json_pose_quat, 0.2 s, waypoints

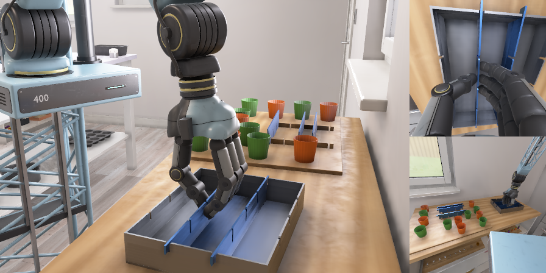R 661 1 49, 10 4 -99, 93 36 11, 0, tips 0 -13 175, 30 10 179, 0 10 178, -30 11 178. Camera 1111 -466 356, -67 68 -29, 71 70 0
{"arm": {"position": [0.661, 0.001, 0.049], "rotation": [0.029, 0.564, 0.824, 0.045], "gripper": 0.000, "thumb": [0.000, -0.013, 0.175], "index": [0.030, 0.010, 0.179], "middle": [0.000, 0.010, 0.178], "ring": [-0.030, 0.011, 0.178]}}

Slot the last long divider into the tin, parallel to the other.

{"arm": {"position": [0.660, 0.001, 0.050], "gripper": 0.007, "thumb": [0.000, -0.016, 0.175], "index": [0.030, 0.014, 0.178], "middle": [0.000, 0.014, 0.178], "ring": [-0.030, 0.015, 0.178]}}
